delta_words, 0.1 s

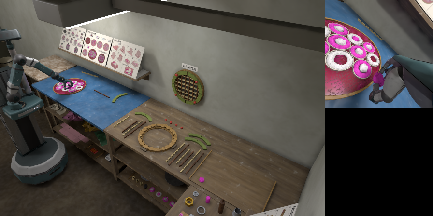R -1016 1317 2180, 0 100 0, 66 0 75, 21, tips 16 22 106, 17 71 108, 7 45 65. Base. Camera 1393, -1 59 81, 100 1 0

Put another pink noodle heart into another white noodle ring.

R left 40 down 9 away 39 ccw 6 close 15t500504498i501494498m500500498 B500500500
